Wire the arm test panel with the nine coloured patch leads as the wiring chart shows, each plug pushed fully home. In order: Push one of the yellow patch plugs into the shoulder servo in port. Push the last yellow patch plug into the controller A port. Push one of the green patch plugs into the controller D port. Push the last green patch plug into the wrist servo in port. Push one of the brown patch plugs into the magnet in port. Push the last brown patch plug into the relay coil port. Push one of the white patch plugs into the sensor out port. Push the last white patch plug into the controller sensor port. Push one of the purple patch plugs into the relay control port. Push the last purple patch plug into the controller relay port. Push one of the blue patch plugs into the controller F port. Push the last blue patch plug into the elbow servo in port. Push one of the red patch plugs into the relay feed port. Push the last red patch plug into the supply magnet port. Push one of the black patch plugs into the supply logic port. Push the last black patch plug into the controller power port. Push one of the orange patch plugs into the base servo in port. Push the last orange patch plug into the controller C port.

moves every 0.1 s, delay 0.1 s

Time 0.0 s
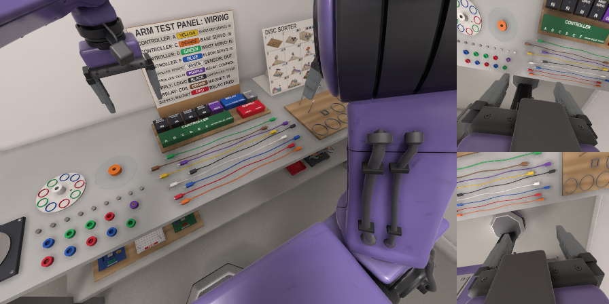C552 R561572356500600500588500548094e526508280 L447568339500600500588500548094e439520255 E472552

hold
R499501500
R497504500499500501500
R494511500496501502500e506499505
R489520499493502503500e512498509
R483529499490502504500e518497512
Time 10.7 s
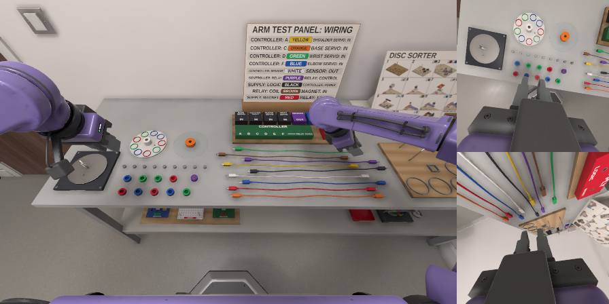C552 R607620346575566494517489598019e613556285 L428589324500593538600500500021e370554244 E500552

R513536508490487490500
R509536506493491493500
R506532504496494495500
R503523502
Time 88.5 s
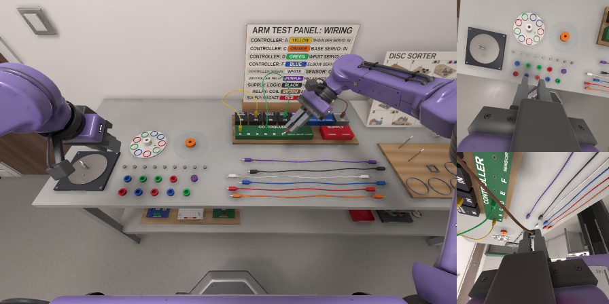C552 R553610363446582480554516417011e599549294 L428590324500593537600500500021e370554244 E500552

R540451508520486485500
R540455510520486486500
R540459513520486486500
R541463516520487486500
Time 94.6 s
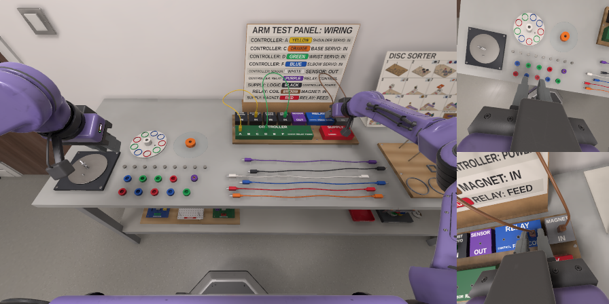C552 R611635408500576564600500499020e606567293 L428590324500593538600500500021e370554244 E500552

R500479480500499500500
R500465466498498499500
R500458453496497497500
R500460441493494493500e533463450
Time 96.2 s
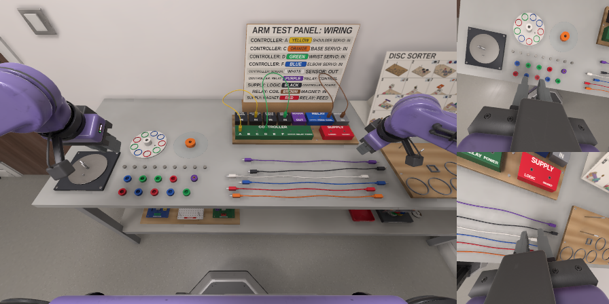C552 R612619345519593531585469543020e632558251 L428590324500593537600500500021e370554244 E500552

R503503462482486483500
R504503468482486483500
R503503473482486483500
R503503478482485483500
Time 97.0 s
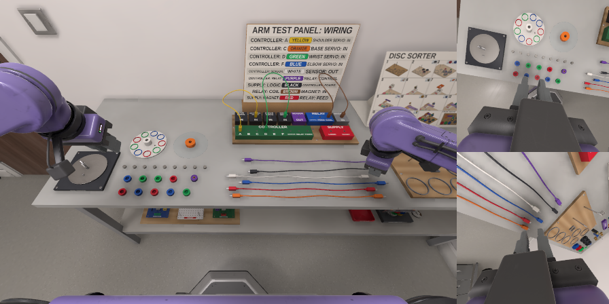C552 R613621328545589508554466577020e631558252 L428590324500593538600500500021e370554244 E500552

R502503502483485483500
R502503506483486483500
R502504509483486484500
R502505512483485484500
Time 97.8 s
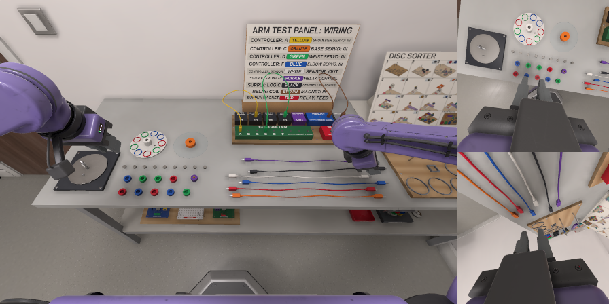C552 R615624331572569498518485597020e618545273 L428590324500593538600500500021e370554244 E500552

R501525516487488488500
R501529512491491491500e483517528
R500530508494494494500e488518521
R500523504
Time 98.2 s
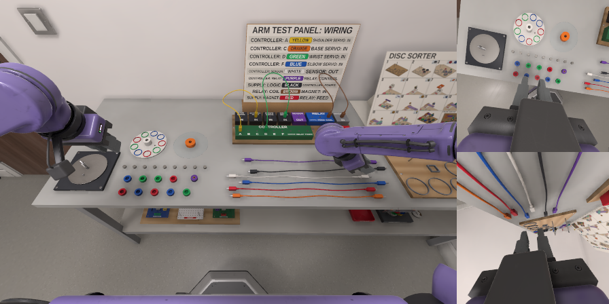C552 R616630336581558498505498600020e610547284 L428590324500593538600500500021e370554244 E500552

hold
R500505501
hold
hold
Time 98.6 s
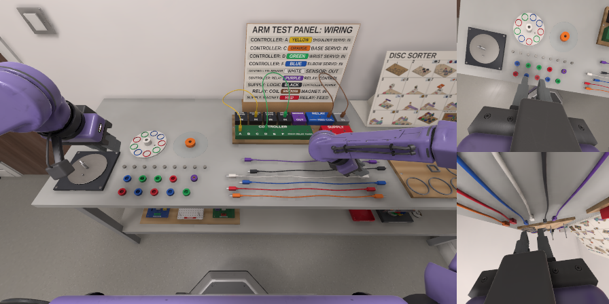C552 R615636337583556498502500600020e608550287 L428590324500593538600500500021e370553244 E500552

hold
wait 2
R508504500500499500500
R516509500
R522515500
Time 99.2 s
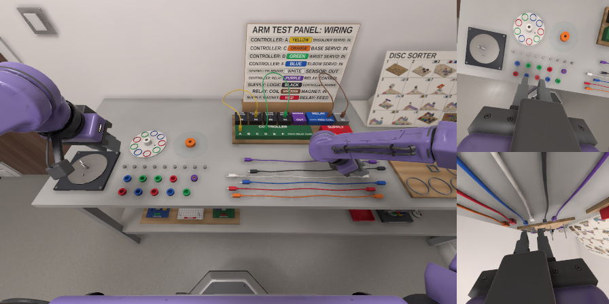C552 R616636337583556499501500600020e609550287 L428590324500593538600500500021e370553244 E500552

R522519501
R516520501500499500500
R510520500e504512501
R505517500e502510502
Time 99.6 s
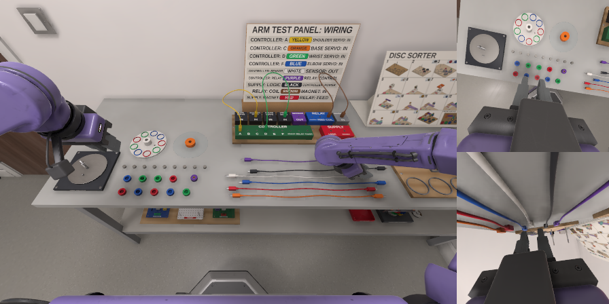C552 R622641337583556499501500600020e611554286 L428590324500593538600500500021e370553244 E500552

R502513500e501508502
R501508500e500506502
hold
hold
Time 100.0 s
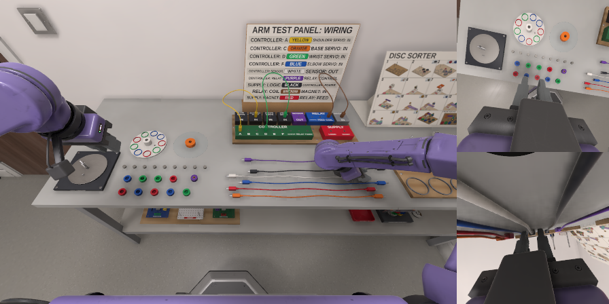C552 R623645337583556499500500600020e611557287 L428590324500593538600500500021e370554244 E500552

R500501500501500500479
hold
hold
hold
hold
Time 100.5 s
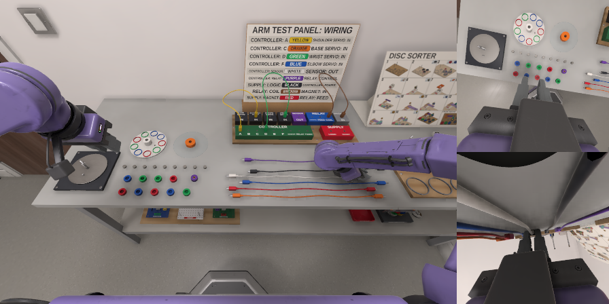C552 R623645338583556500500500600011e611557287 L428590324500593538600500500021e370554244 E500552

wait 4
R499487501500501502500
R498472502502502503500
R496456505505506507500e512478479
R493448506509509511500e515478474
R491450509512512515500
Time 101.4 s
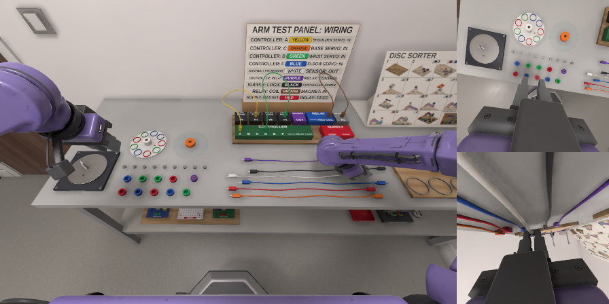C552 R623640338581558500502498600011e613554284 L428590324500593537600500500021e370553244 E500552

R489457510513514517500
R489465511514514518500
R488471511514515519500
R488475511514514519500
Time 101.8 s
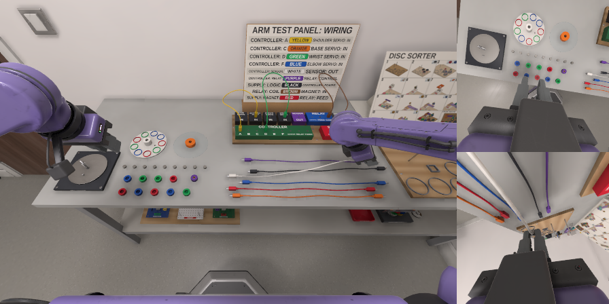C552 R620626341571571498516487598011e617548277 L428590324500593538600500500021e370554244 E500552

R487477511515515519500
R486478512515514519500
R485479513515515519500
R484480513514514519500e508502488
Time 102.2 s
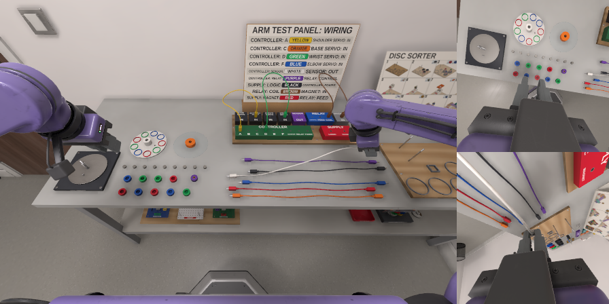C552 R616619344555583500534477591011e619547272 L428590324500593538600500500021e370554244 E500552

R482481515514515519500e507503490
R479483517514514519500
R476487520515514519500
R475492524515514519500
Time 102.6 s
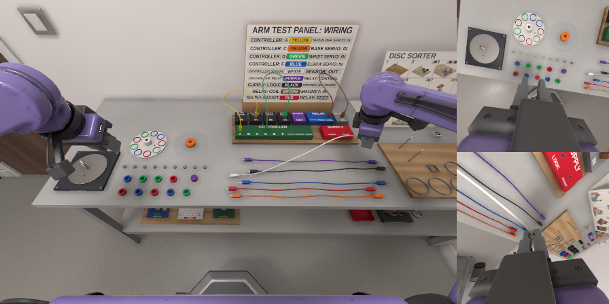C552 R611613348538592506552473581011e621547269 L428590324500593538600500500021e370554244 E500552

R473497529515514519500
R473502533515515519500
R472507537515514519500
R473511540515514519500
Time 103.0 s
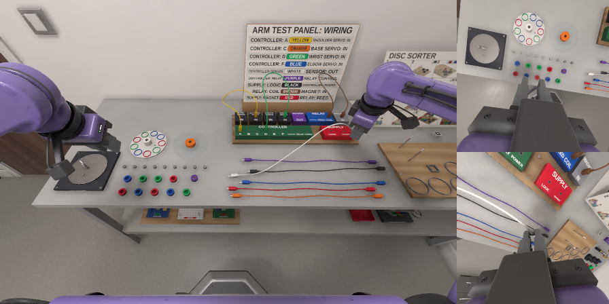C552 R603611356522596516568474568011e621547270 L428590324500593538600500500021e370554244 E500552

R473513544515514519500
R474515546515514519500e492512519
R474517549515514519500e491514520
R475519552516514519500e489516523
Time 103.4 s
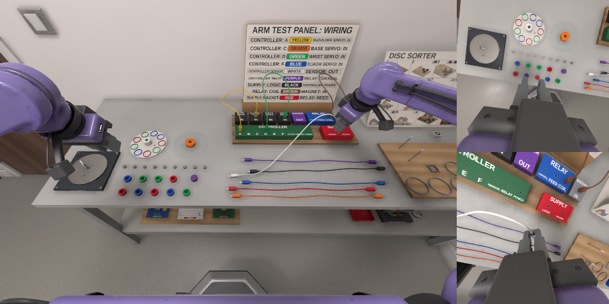C552 R595615368506596528582480553011e619549275 L428590324500593538600500500021e370554244 E500552

R475521555516515519500e486517526
R474523560515514518500e480520531
R475525562514513517500
R476526561512511514500
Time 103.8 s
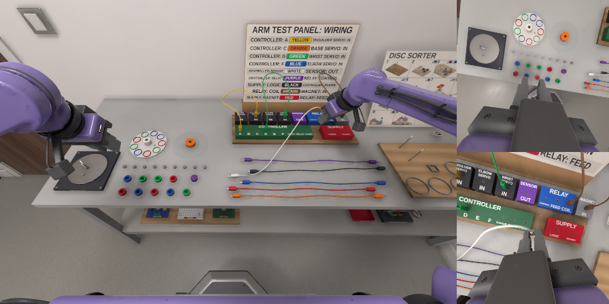C552 R587620384493591542592490537011e614554283 L428590324500593538600500500021e370553244 E500552

R479524556510508511500
R483521547507505507500
R488517538505503504500
R492511525
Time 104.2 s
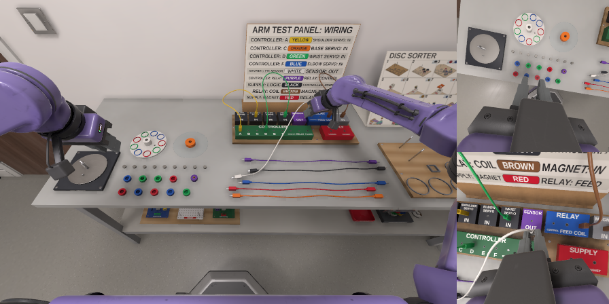C552 R581627401486585552596499527011e605561293 L428590324500593538600500500021e370553244 E500552

hold
hold
hold
hold
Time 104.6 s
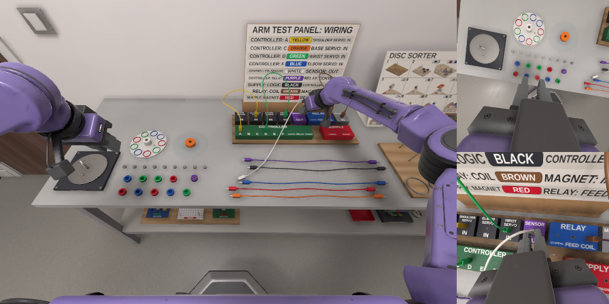C552 R579630408485583554597500526011e600565297 L428590324500593538600500500021e370553244 E500552

hold
hold
hold
R500500500
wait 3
R500502500
R500504500
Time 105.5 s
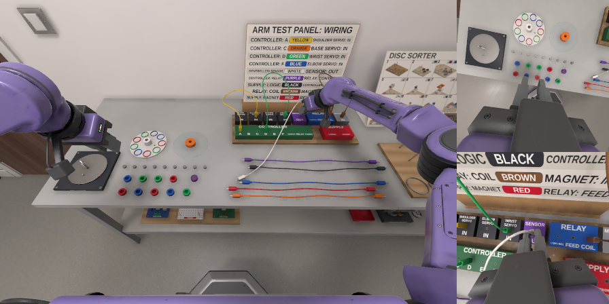C552 R579630408485583554596500526011e599565298 L428590324500593538600500500021e370553244 E500552

R500506500
R500507500
R500508500
R500508499
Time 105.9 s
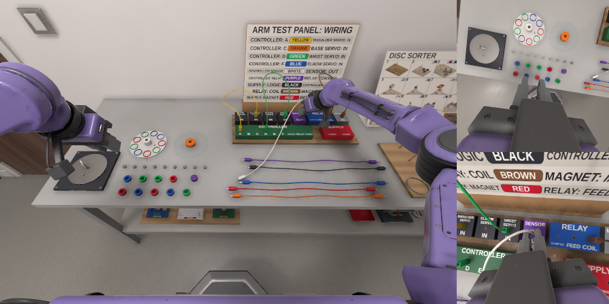C552 R578632408485583554597500526011e599566298 L428590324500593538600500500021e370553244 E500552

R500507499
R500509500
R500510500
R500511500
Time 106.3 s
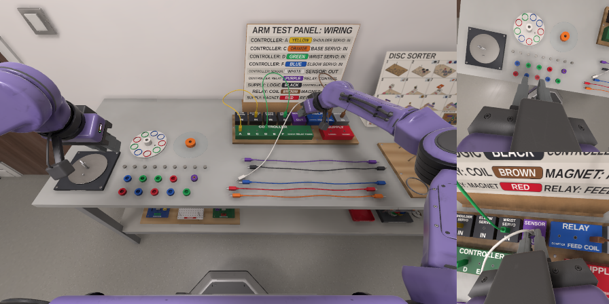C551 R579633408485582555597500526011e599566298 L428590324500593538600500500021e370554244 E500552

R500510500
R500512500
R500513500
R500515500
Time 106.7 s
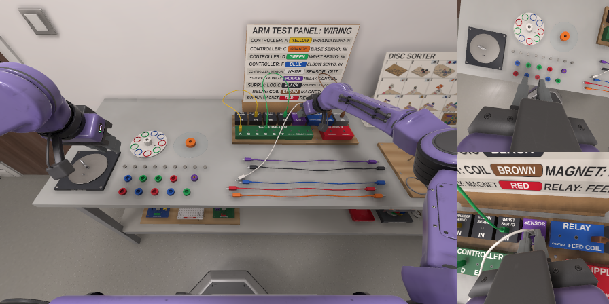C551 R579634409485582555597500526011e599567299 L428590324500593538600500500021e370554245 E500552

R500517500498500500500
R500516500
R500517500
R500519500
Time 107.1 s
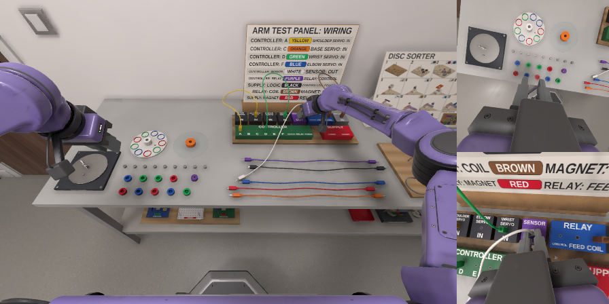C551 R579636409485582556597500526011e599568299 L428590324500593538600500500021e370554245 E500552

R500521500
R501503502499500500500
R500504501498500500500
hold
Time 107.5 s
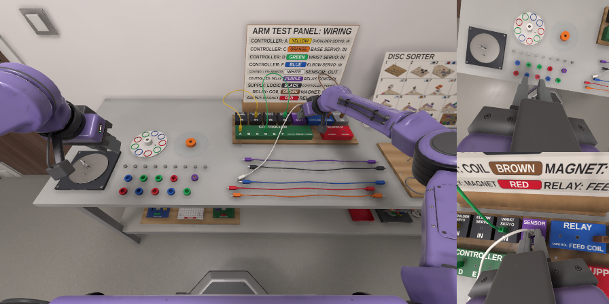C551 R579636409485581556597500526011e599568299 L428590324500593538600500500021e370554245 E500552

R500504501
hold
hold
R500503500498500499510
R500502500
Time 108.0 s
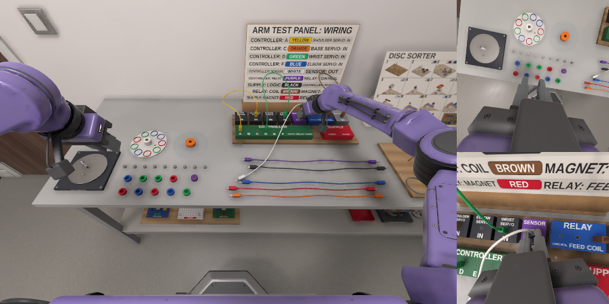C551 R579635408485582555597500526011e599567299 L428590324500593538600500500021e370553245 E500552

hold
hold
hold
R500497499
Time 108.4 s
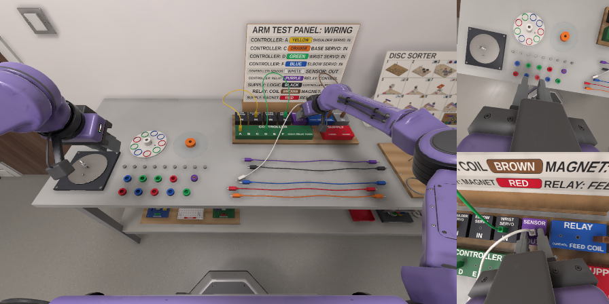C552 R579636408486583554597500526021e599567298 L428590324500593538600500500021e370553244 E500552

R501488492
R503477483
R504464471497501501500
R502456460494503503500
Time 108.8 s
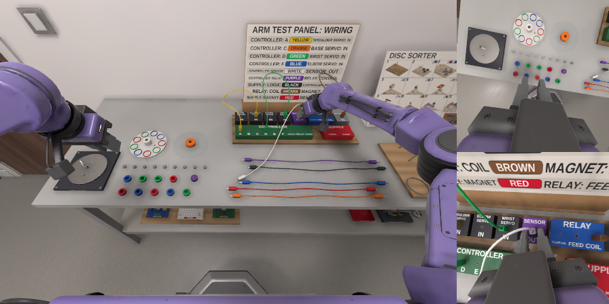C552 R579634406486583554597500525021e600565297 L428590324500593537600500500021e370553244 E500552

R496458450489507505500e527466469
R490466443485510507500
R485478440481513508500
R483486441479514509500
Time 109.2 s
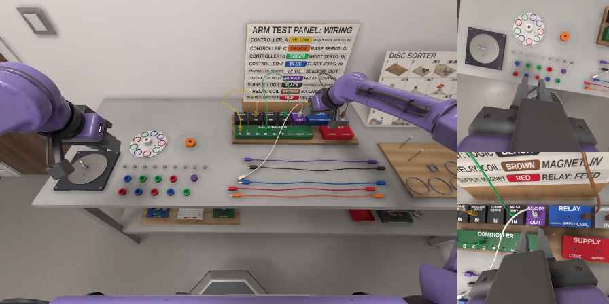C552 R578621394485586548598505520021e608554289 L428590324500593537600500500021e370553244 E500552

R481493443478514509500
R480496445477514510500
R479498446477514510500e506490489
R479500447477514510500e506493490
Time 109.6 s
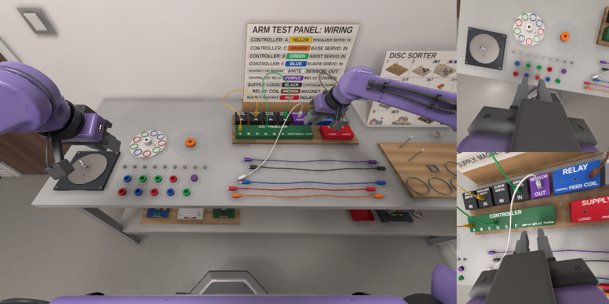C552 R573618377483593532598517504021e612548282 L428590324500593537600500500021e370553244 E500552

R479501448478514509500e506495490
R479502449478514509500
R478502450478514509500
R477502451477514510500
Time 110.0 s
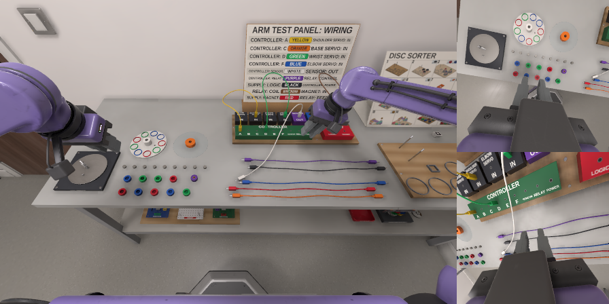C552 R567618361477596514596525485021e614546279 L428590324500593537600500500021e370553244 E500552

R475502452477514510500
R474503453477515510500
R472503454478515510500e504501496
R471504456478514509500e504503497
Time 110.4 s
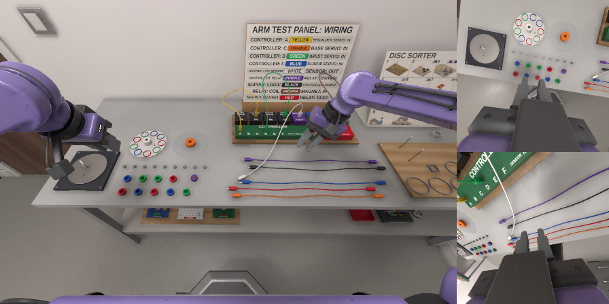C552 R560618347468595497589529465021e615544277 L428590324500593538600500500021e370553244 E500552

R468503460478514510500
R466504465478514510500
R464504472478514510500
R463504479478514510500
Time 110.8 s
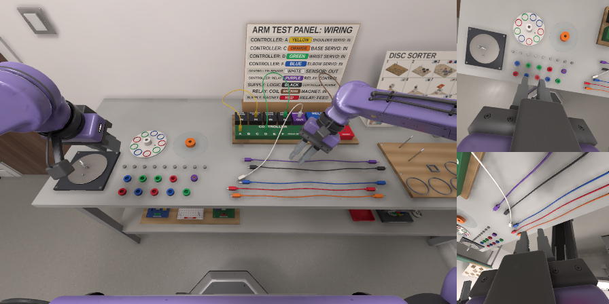C552 R551620334458589482580527446021e616545276 L428590324500593538600500500021e370553244 E500552

R461505487478514509500
R460505495479514509500
R458506504479515509500e482514527
R457507511479515510500
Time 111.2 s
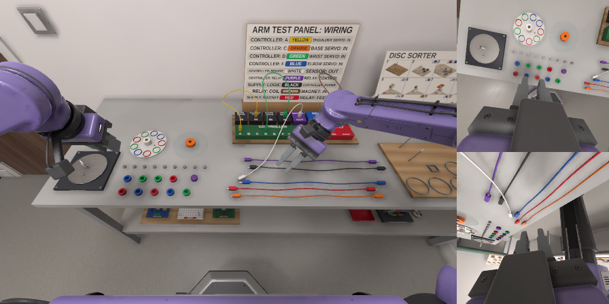C552 R540621329446579470569520430021e612546281 L428590324500593538600500500021e370553244 E500552

R457511518479515510500
R458516522480514510500
R462524523483512509500
R468531522486510507500
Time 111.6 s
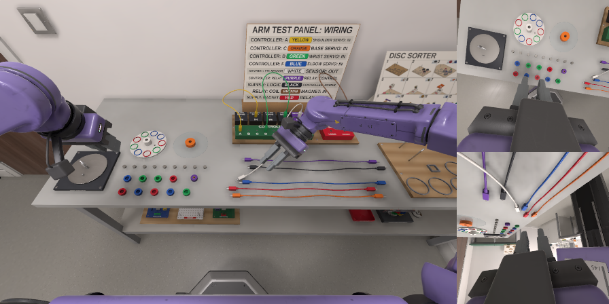C552 R527624333435566463556509417021e605552290 L428590324500593538600500500021e370553244 E500552

R477533516490508505500
R486532511
R493523505
hold
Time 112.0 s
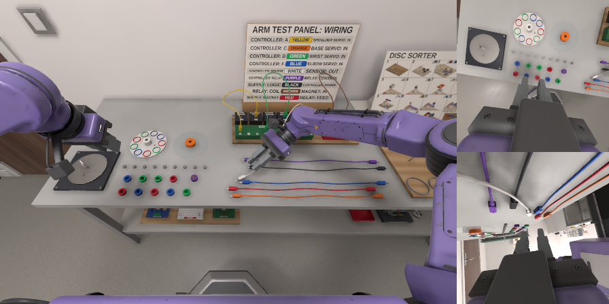C552 R519633338427556461548500412021e598561298 L428590324500593538600500500021e370553244 E500552

hold
hold
hold
hold
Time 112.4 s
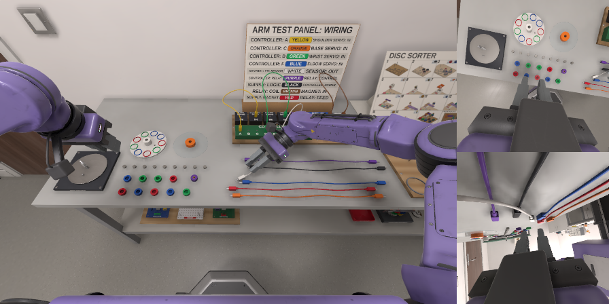C552 R518636339427556461547500412021e597563299 L428590324500593538600500500021e370553244 E500552

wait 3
R494504497
R488509494
R483515491
R483518491
R487519493
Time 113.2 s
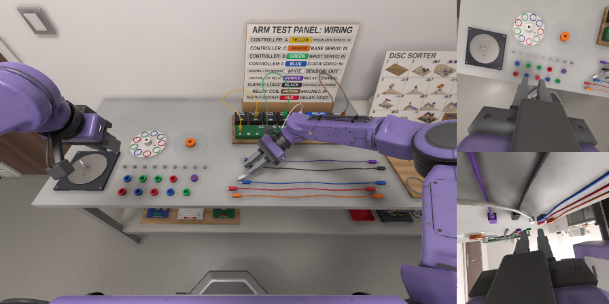C552 R516638338427556461547500412021e596563300 L428590324500593538600500500021e370553244 E500552

R492518495
R497515497
R499512499
R499512499500500500479
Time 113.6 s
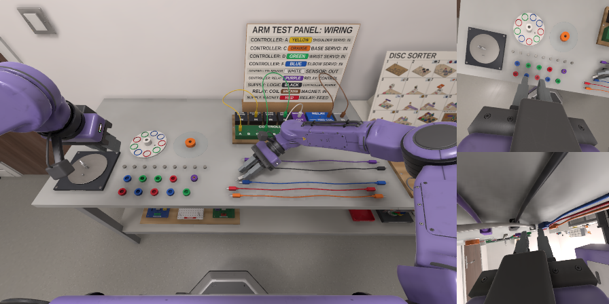C552 R512643336426556461547500412021e594566301 L428590324500593538600500500021e370553244 E500552

hold
hold
hold
hold
